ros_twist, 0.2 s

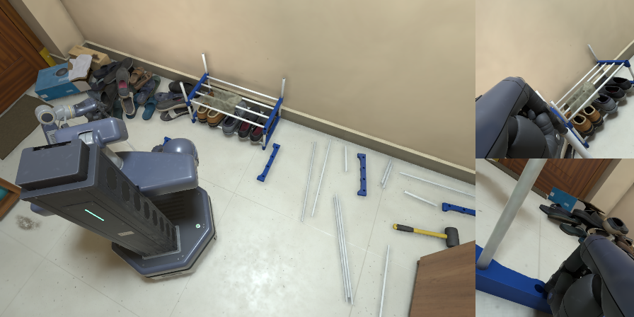R 501 72 31, 26 41 -88, 63 62 47, 0, tips 21 43 81, 17 46 124, 6 44 75, -10 40 67, -22 39 60. L 424 130 583, 12 -43 -89, -42 79 -44, 0, tips 21 -44 80, 18 -47 124, 6 -44 75, -10 -40 67, -22 -38 60. Base. Camera -473 -378 1586, 48 -4 -88, -18 -98 -5

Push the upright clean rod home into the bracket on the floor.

right_twist: {linear: {x: 0.000, y: 0.000, z: 0.000}, angular: {x: 0.00, y: 0.00, z: 0.00}}
right_gripper: {position: 0.000}
right_thumb: {thumb_x: 0.000, thumb_y: 0.000, thumb_z: 0.000}
right_index: {index_x: 0.006, index_y: -0.010, index_z: -0.001}
right_middle: {middle_x: 0.000, middle_y: 0.000, middle_z: 0.000}
right_ring: {ring_x: 0.000, ring_y: 0.000, ring_z: 0.000}
right_little: {little_x: 0.000, little_y: 0.000, little_z: 0.000}
left_twist: {linear: {x: -0.002, y: 0.002, z: -0.026}, angular: {x: 0.00, y: 0.00, z: 0.00}}
left_gripper: {position: 0.000}
left_thumb: {thumb_x: 0.000, thumb_y: 0.000, thumb_z: 0.000}
left_index: {index_x: 0.000, index_y: 0.000, index_z: 0.000}
left_middle: {middle_x: 0.000, middle_y: 0.000, middle_z: 0.000}
left_ring: {ring_x: 0.000, ring_y: 0.000, ring_z: 0.000}
left_little: {little_x: 0.000, little_y: 0.000, little_z: 0.000}
cmd_vel: {linear: {x: 0.000, y: 0.000}, angular: {z: 0.00}}
